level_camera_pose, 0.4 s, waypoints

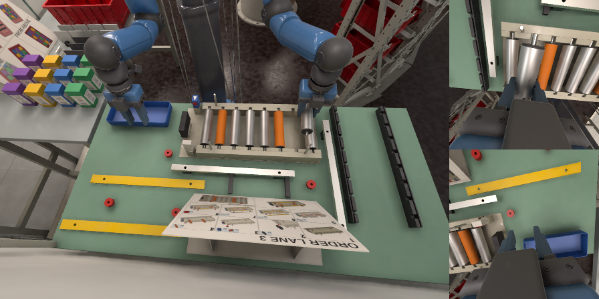R -317 544 378, -1 98 -20, -100 0 7, 40. L 237 574 408, 1 100 0, -99 1 16, 35. Base. Camera 730, -6 90 43, 100 6 0
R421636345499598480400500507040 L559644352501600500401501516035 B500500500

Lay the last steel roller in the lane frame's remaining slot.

L556663352500600501400500507025
